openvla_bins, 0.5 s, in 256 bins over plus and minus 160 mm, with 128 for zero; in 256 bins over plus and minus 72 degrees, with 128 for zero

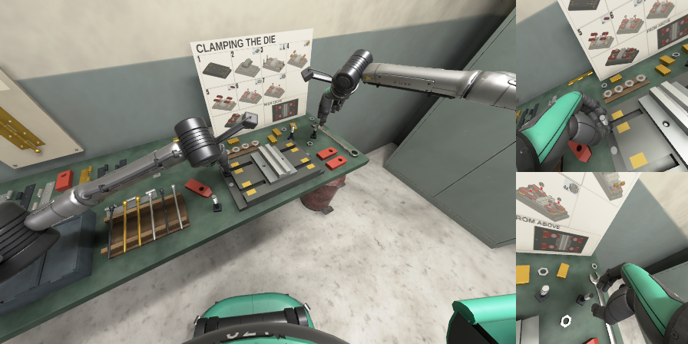R 228 -190 613, -1 64 76, 24 -74 63, 30, tips 15 24 124, 23 69 125, 7 69 125, -10 40 66, -22 39 60. L -94 -15 495, 21 55 81, 49 66 -58, 0, tips 16 -37 124, 24 -57 126, 6 -44 123, -10 -43 56, -22 -41 51. Base. Camera 427, 1 -65 -76

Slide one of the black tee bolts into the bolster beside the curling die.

128 128 128 128 128 128 79 128 128 128 128 128 128 128 128 128 128 128 128 128 128 128 129 128 129 128 128 128 0 128 128 128 128 128 128 128 128 128 128 128 128 128 128 128 128 128 128
